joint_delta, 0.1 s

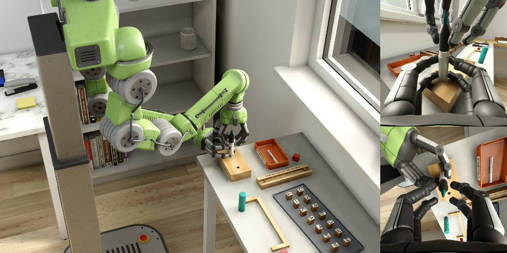R joints -16 -16 61 71 113 156 144, 454 -88 126, 0 0 -100, 97 -26 0, 26, tips 19 -21 146, 18 21 147, -18 20 146, -18 -20 147. L joints -15 -16 6 81 124 -51 -14, 456 -68 67, 57 -82 0, -82 -57 0, 12, tips 18 14 145, 18 -14 146, -18 -15 146, -18 14 145. Torso joints 726. Base. Camera -183 -1490 1382, 25 75 -61, 95 -33 -1

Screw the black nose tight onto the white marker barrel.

R504498540443541453267501t500500500i500501500m500501500r500499500 L500500500500499500500488t500471483i501542472m501541473r501458471 B500500500
